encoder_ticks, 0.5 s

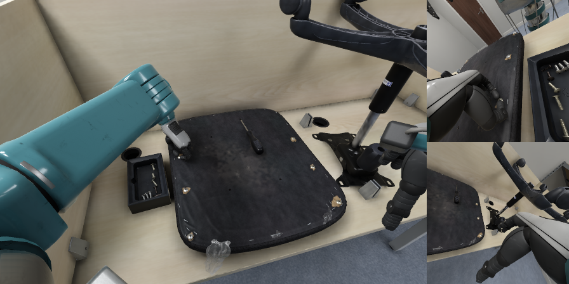R joints 116 33 -85 128 -106 96 -86, 426 -86 345, 0 0 -100, 100 0 0, 96, tips 15 -12 123, 21 106 124, 4 106 125. L joints 95 9 131 50 83 91 27, 506 386 66, 0 0 -100, 9 100 0, 1, tips 19 -34 106, 19 -56 107, 7 -44 66. Torso joints 286. Camera 147 42 596, 62 37 -69, 51 -86 0
3364,2420,1086,3505,840,3139,1067,96,15,-12,123,21,106,124,4,106,125,3124,2156,3537,2614,2991,3078,2351,1,19,-34,106,19,-56,107,7,-44,66,286

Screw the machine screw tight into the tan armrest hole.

3364,2419,1086,3505,840,3139,1067,96,15,-12,123,21,106,124,4,106,125,3125,2155,3536,2616,2990,3078,2350,8,19,-29,108,18,-60,107,7,-44,66,286
